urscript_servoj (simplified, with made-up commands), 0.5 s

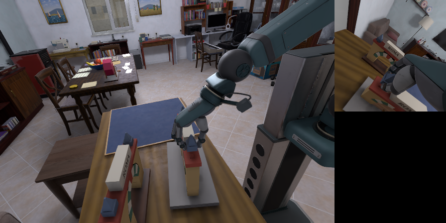R joints 91 10 110 23 8, 67 -536 257, 9 -1 -100, -14 -99 0, 25, tips 16 25 125, 21 65 126, 4 65 125. Torso joints 636. Base. Camera 399 -633 589, -84 10 -53, 17 98 -9
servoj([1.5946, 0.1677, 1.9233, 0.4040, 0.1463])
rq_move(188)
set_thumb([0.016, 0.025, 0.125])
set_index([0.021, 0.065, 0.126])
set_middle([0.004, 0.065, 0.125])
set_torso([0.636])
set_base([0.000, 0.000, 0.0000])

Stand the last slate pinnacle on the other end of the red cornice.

servoj([1.5964, 0.1938, 1.9599, 0.3374, 0.1454])
rq_move(227)
set_thumb([0.017, 0.038, 0.121])
set_index([0.021, 0.056, 0.123])
set_middle([0.004, 0.062, 0.124])
set_base([0.000, 0.000, -0.0007])
